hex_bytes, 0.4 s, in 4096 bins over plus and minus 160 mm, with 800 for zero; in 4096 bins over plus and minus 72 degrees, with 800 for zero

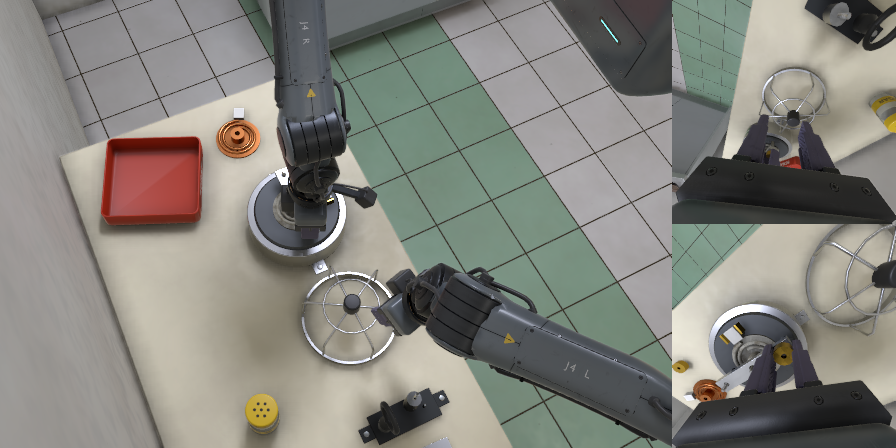R -1 1117 512, 0 100 0, 2 0 -100, 25. L 128 1052 348, -22 94 26, -76 0 -65, 43. Base. Camera 1219, 3 91 42, 100 -4 0

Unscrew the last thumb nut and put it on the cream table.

8008008008008007CE9F68008008008008008008B0800800800
